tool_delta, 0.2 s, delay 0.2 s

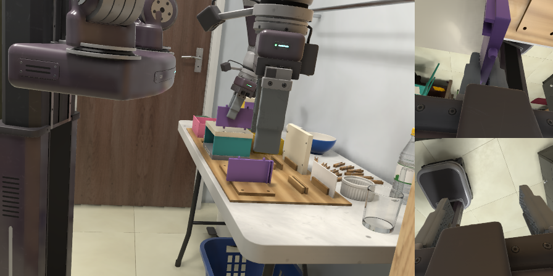R 84 103 495, 0 100 0, -8 0 -100, 94. L 103 220 1293, -30 95 -6, 19 -1 -98, 14. Base. Camera 1124, 3 23 97, 99 -11 0

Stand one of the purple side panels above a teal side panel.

R500500500500500500500 L502500503500500500486 B500500500
